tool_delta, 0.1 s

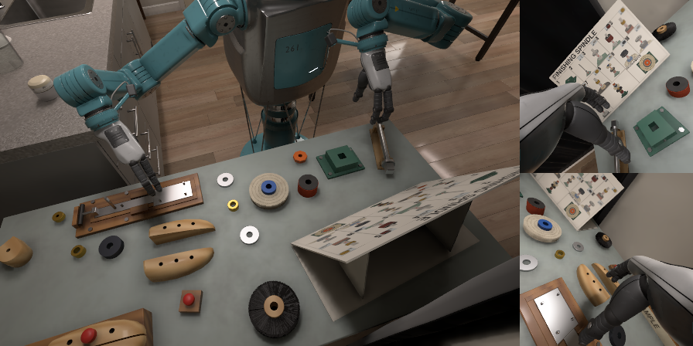R -300 505 392, 1 100 0, 60 0 -80, 96, tips 15 -12 123, 21 106 124, 4 106 125. L 249 469 552, 1 100 0, -34 1 94, 80, tips 15 2 125, 24 -91 126, 6 -95 125. Base. Camera 661, -4 80 60, 100 5 0

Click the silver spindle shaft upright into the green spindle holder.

R500500500 L492499510499501519485t500496499i500511500m500512500 B500500500
